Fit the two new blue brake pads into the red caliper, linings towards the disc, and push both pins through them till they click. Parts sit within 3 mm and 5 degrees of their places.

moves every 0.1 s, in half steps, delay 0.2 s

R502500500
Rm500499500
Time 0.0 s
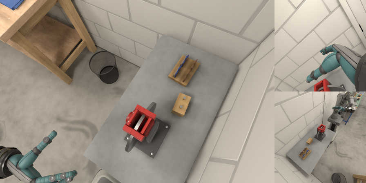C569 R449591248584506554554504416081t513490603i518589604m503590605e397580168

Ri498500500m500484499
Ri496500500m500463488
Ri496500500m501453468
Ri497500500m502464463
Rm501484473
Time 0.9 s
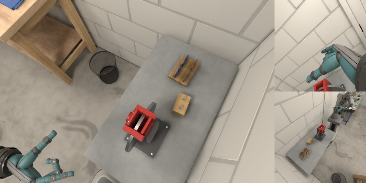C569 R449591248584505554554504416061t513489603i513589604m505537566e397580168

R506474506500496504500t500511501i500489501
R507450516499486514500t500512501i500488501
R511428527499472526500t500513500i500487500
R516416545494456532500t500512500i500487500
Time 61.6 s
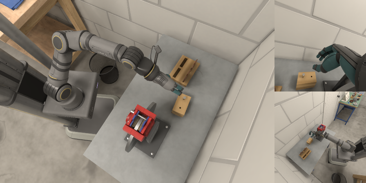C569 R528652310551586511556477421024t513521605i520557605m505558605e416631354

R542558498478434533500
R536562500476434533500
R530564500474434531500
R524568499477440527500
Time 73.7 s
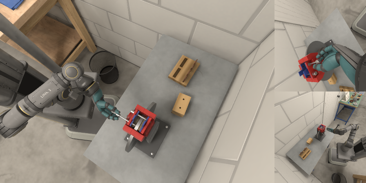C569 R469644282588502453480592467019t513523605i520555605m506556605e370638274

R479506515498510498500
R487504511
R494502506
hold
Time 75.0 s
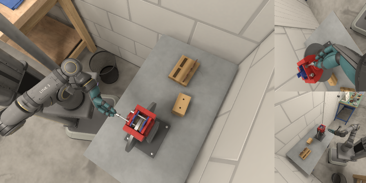C569 R464645285586500448480592467002t513533605i521548606m506548606e369637275

R508500496t500505498m500497499
R514498493t501508497i499495498m499497498
R517496491t500507498m499498499
R521496487t500505498i499497499e512496499
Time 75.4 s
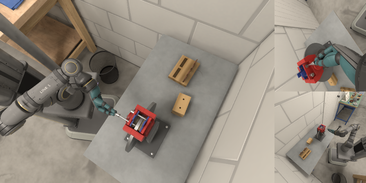C569 R465645284586500448480592467000t513536605i520543606m506544605e370636275

R525496485e514496499
R531498482t501508498i499496499m500497499e516496499
R533500480
R537500476t501508497
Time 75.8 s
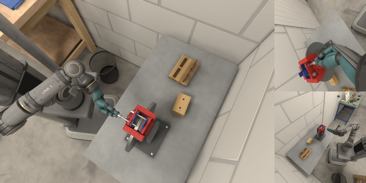C569 R468644282586500448480592467000t512536605i520542606m505543604e372635275

R539502476t501509496i499495498
R537500478t501510496m500497499
R533500480t501512496i498495498
R529500482
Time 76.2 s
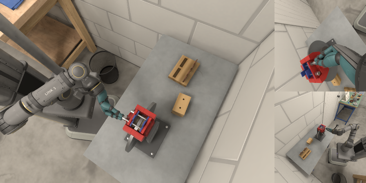C569 R473644279586500448480592467000t512537605i520542605m505542604e374634276

R527500483
R525500485
hold
hold
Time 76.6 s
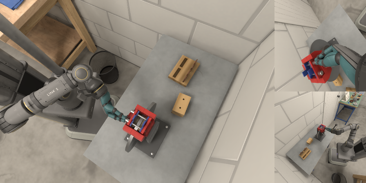C569 R475644278585500448480592467000t512538605i520543606m505542604e375633277

hold
R519502489
R510502493e502504494
R498500500e496508492
R483500509
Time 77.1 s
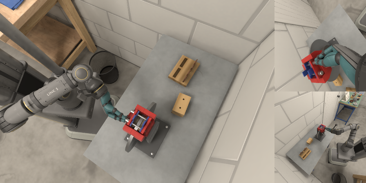C569 R475644278585500448480592467000t512538605i520543606m505542603e375633277

R473500517
R469500518t501506498i499496499m500498500
R477500513m500498499
R490500505t501505498
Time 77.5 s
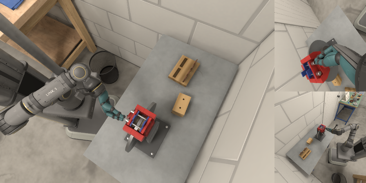C569 R472644280586500448480592467000t513538605i520543606m505543605e373634276

Rt500504498i500497499m500498499
hold
Rt501506498i499497499m500498499
Rt501505498i499498499
Rt500503499i499499500m500499500
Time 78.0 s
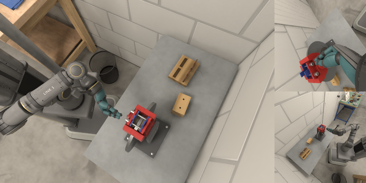C569 R470644281586500448480592467000t512536605i520541605m506543605e372635276

hold
hold
hold
hold
hold
hold
Ri501500500
Rt500503499
hold
hold
hold
Ri499499500
hold
hold
Rt500504499
hold
hold
Rt500503499
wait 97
R500500502
R492496506t500499499i500502500m499503500
R479490513t500487501i502513502m500514502
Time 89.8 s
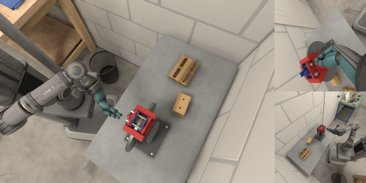C569 R470644281586500448480592467000t512536605i520542606m506543605e372635276

R459482524t500475500i501521501m500520500e486510495
R444474533t500474500i500522500m500524500e482512493
R436470539i499518498e482512495
R436470539
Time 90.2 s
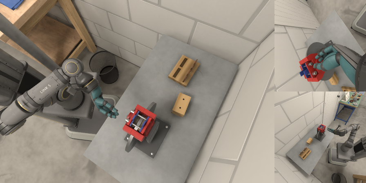C569 R464641285586500448480592467032t512516605i521560607m506561606e370636275

R446476531
R463484522t500499500e481498509
R481492513
R494496506
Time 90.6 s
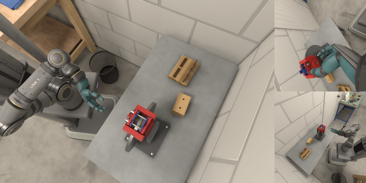C569 R454637291586500448480592467050t512508605i520570605m505571606e366637275

hold
hold
hold
hold
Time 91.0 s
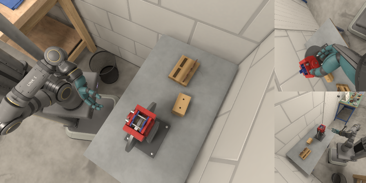C569 R453637292586500448480592467050t512508605i520570605m505571606e365637276

hold
hold
hold
hold
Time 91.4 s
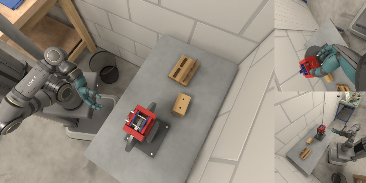C569 R453637292586500448480592467050t512508605i520570605m505571606e365637276

hold
hold
hold
hold
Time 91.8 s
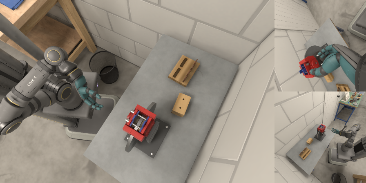C569 R453637292586500448480592467050t512508605i520570605m505571606e365637276

done
